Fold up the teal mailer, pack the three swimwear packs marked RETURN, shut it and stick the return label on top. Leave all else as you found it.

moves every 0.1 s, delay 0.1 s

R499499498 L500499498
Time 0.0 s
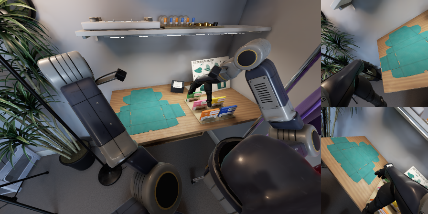C540 R547573349500600500448500586096t515488623i521606624m504606625r487607622l472604602e607575296 L446575326500600500552500414096t515512623i521394624m504394625r487393622l472396602e500574265

R489502496501496501500 L492502491502504500500
R472508492503489503500 L481507481505511501500
R460511489504485505500 L473510474506515502500
R458512488505484505500e488518511 L470511472506516502500
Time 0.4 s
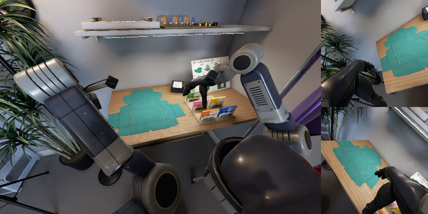C540 R539576347497600502440496580096t515488623i521606624m504606625r487607622l472604602e606578298 L440577321499600504542504409096t515512623i521394624m504394625r487393622l472396602e499576265

R459512489505484505500e488518510 L471511472506516501500
R459512489504484505500e487519511 L472510472506516501500e488490513
R459512489504484505500e485519512 L472510473506516502500e487477514
R459512489504484505500e484519512 L471511473506516502500e483466515
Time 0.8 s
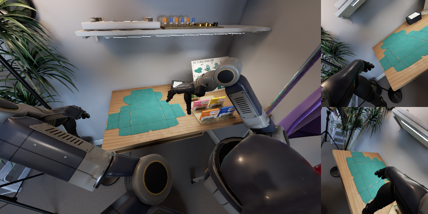C540 R521581343488599507423487562096t515488623i521606624m504606625r487607622l472604602e601586303 L428582310499599514519514403096t515512623i521394624m504394625r487393622l472396602e495575269

R459512488504484506500 L471511472506516501500e476460517
R459512488504485506500 L471511472506516501500e465459518
R470508491504489504500 L479507479504512502500e470473513
R487503496502495502500 L491502490e487489505
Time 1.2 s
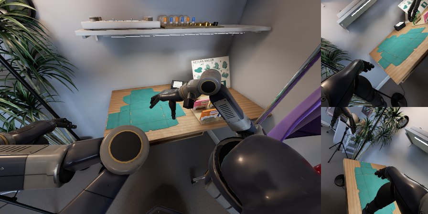C540 R505586339480598509413478544096t515488623i521606624m504606625r487607622l472604602e593594308 L417586300502597522498522403096t515512623i521394624m504394625r487393622l472396602e483558276

R499500498 Le498497500
R502499499 L502499499500500500500
R500499499500500500500 L500500499
R499499499
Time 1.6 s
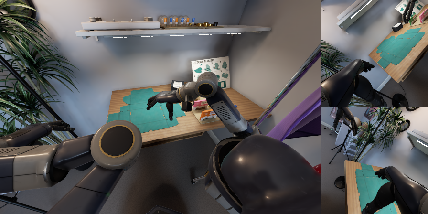C540 R502587339478597510411476540096t515488623i521606624m504606625r487607622l472604602e591596309 L415587298502597524493524403096t515512623i521394624m504394625r487393622l472396602e480555277

L498499499
R500494498e500495500 L500494499e500496500
R500487498e500488501 L500487499e500489500
R500480499e499481502 L500481498e500483500
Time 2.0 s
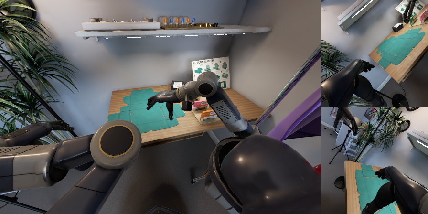C540 R502587339478597510411476540096t515488623i521606624m504606625r487607622l472604602e592596309 L415586298502597524493524403096t515512623i521394624m504394625r487393622l472396602e480556277

R500475499e499477503 L500475498e499479500
R499475498e499477503 L500475498e499478500
R499478498e499479501 L500479499e500480500
R500479499e500480500 L499480499e500480500
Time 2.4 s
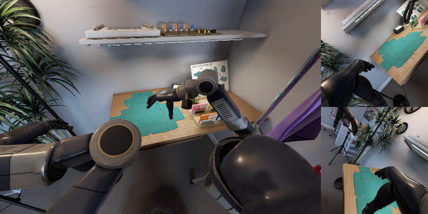C540 R502585339478597510411476540096t515488623i521606624m504606625r487607622l472604602e592594310 L415585298502597524493524403096t515512623i521394624m504394625r487393622l472396602e480555277

R500480499e500481500 L500481499e500480500
R500481499e500481500 L500481498e500481500
R500480498e500481500 L500481498e500482500
R500480498e499482500 L499481498e499482500
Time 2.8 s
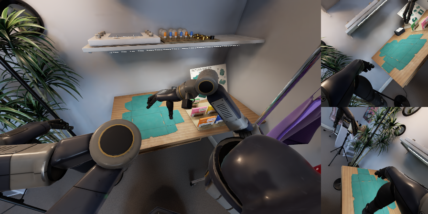C540 R502585339478597510411476540096t515488623i521606624m504606625r487607622l472604602e592595310 L415585298502597524493524403096t515512623i521394624m504394625r487393622l472396602e480556277

R499484498e499485498 L499485498e500483500
R499492499e500491496 L500492499e500488500
L500497499
hold
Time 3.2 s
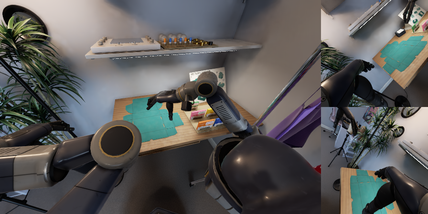C540 R502587339478597510411476540096t515488623i521606624m504606625r487607622l472604602e592596309 L415587298502597524493524403096t515512623i521394624m504394625r487393622l472396602e480556277

R500499498
hold
hold
Le498505501
Le497514503
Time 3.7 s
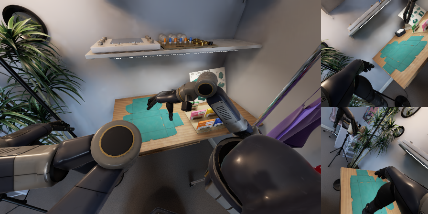C540 R502587339478597510411476540096t515488623i521606624m504606625r487607622l472604602e592596309 L415587298502597524494524403096t515512623i521394624m504394625r487393622l472396602e480556277

hold
hold
hold
B501500499
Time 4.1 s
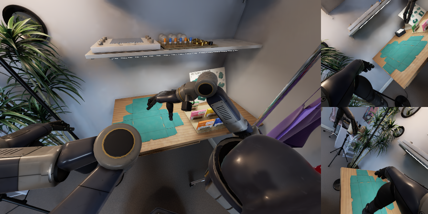C540 R502587339478597510411476540096t515488623i521606624m504606625r487607622l472604602e592596309 L415587298502597524494524403096t515512623i521394624m504394625r487393622l472396602e479559278

B507498491
B518495477
B531491461
B541488449
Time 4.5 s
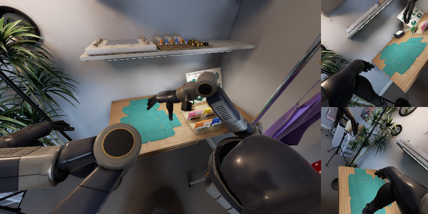C540 R502587340478597510411476539096t515488623i521606624m504606625r487607622l472604602e591596311 L415586299502597525494525403096t515512623i521394624m504394625r487393622l472396602e479559278

B546486442
B547485440
B544486444
B536488453
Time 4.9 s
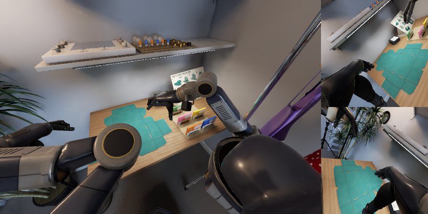C540 R502587339478597509411476540096t515488623i521606624m504606625r487607622l472604602e591595307 L415587298502597523494524403096t515512623i521394624m504394625r487393622l472396602e479559274

B526492466
B514496482
hold
hold
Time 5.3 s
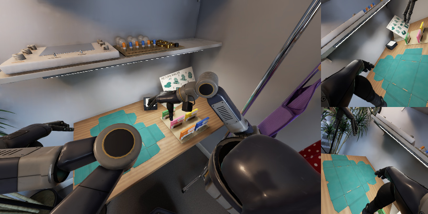C540 R502587338478597509411476540096t515488623i521606624m504606625r487607622l472604602e592595307 L415587297501597523493523403096t515512623i521394624m504394625r487393622l472396602e479559276

hold
hold
hold
hold
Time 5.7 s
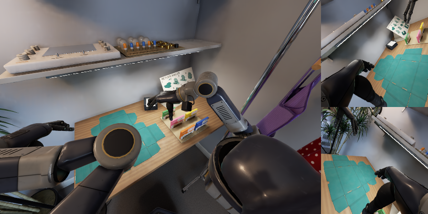C540 R502587339478597510411476539096t515488623i521606624m504606625r487607622l472604602e592596309 L415587298502597524494524403096t515512623i521394624m504394625r487393622l472396602e479559278

hold
hold
hold
hold
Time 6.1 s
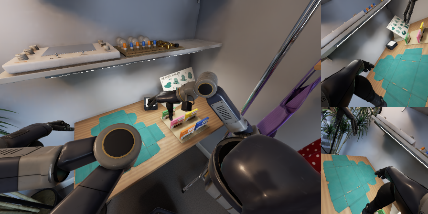C540 R502587339478597510411476539096t515488623i521606624m504606625r487607622l472604602e592596309 L415587298502597524494524403096t515512623i521394624m504394625r487393622l472396602e479559278

hold
hold
L500500499
hold
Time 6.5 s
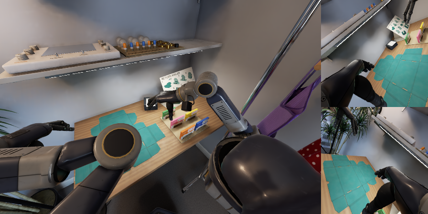C540 R502587339478597510411476540096t515488623i521606624m504606625r487607622l472604602e592596309 L415587298502597524494524403096t515512623i521394624m504394625r487393622l472396602e479559278

hold
hold
hold
hold
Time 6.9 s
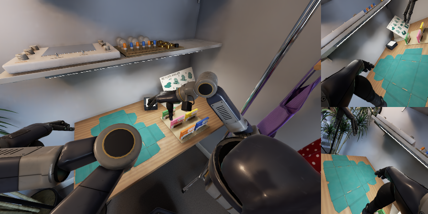C540 R502587339478597510411476540096t515488623i521606624m504606625r487607622l472604602e592596309 L415587298502597524494524403096t515512623i521394624m504394625r487393622l472396602e479559278

hold
hold
hold
hold
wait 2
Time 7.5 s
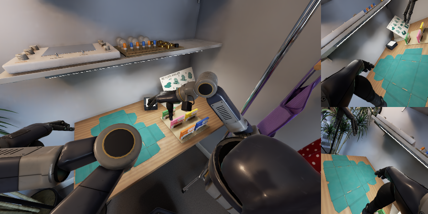C540 R502587339478597510411476540096t515488623i521606624m504606625r487607622l472604602e592596309 L415587298502597524494524403096t515512623i521394624m504394625r487393622l472396602e479559278

hold
hold
hold
hold
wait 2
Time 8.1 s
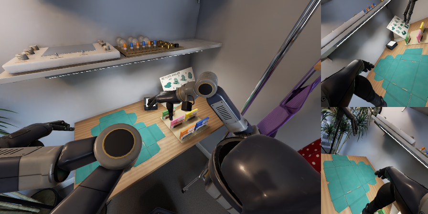C540 R502587339478597510411476540096t515488623i521606624m504606625r487607622l472604602e592596309 L415587298502597524494524403096t515512623i521394624m504394625r487393622l472396602e479559278

Le497511502
Le493522504
Le492521503
hold
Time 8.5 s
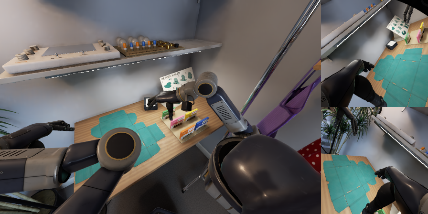C540 R502587339478597510411476540096t515488623i521606624m504606625r487607622l472604602e592596309 L415587298501597524493524403096t515512623i521394624m504394625r487393622l472396602e478564279

hold
hold
hold
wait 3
Re487513504
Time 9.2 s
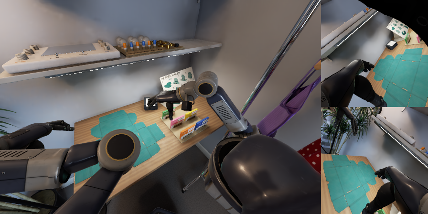C540 R502587339478597510411476540096t515488623i521606624m504606625r487607622l472604602e592595309 L415587298502597524493524403096t515512623i521394624m504394625r487393622l472396602e477566279

Re472526508
Re465529510
R499500499e464526509
Re463523508
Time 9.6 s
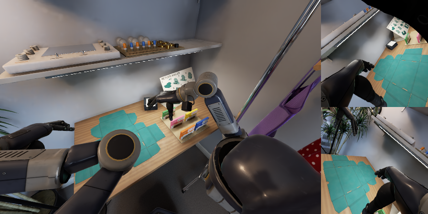C540 R502587339477597510411475539096t515488623i521606624m504606625r487607622l472604602e582604312 L415587298502597524494524403096t515512623i521394624m504394625r487393622l472396602e477566279

Re462520507
Re462516506
Re462513505
Re463511504
